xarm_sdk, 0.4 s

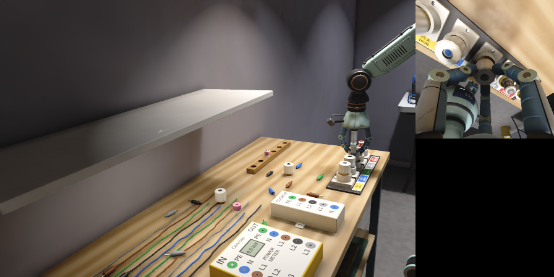R 346 100 83, 0 1 -100, 15 -99 -1, 29, tips 0 -23 146, 19 11 146, -19 12 145. Base. Camera 99 1254 514, 59 -75 -30, -80 -60 -9
arm.set_servo_cartesian([346.4, 99.9, 82.9, -179.7, -0.3, 8.5])
arm.set_gripper_position(175)
arm.move_thumb(0.0, -22.7, 145.9)
arm.move_index(19.5, 10.8, 145.8)
arm.move_middle(-19.2, 12.4, 145.4)
base.move(0.0, 0.0, 0.0)

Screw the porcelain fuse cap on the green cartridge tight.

arm.set_servo_cartesian([345.4, 99.5, 83.9, -179.7, -0.4, -9.9])
arm.set_gripper_position(86)
arm.move_thumb(0.0, -4.8, 137.5)
arm.move_index(-3.2, -0.5, 132.8)
arm.move_middle(1.1, -2.2, 133.4)
base.move(-0.1, 0.0, 0.0)
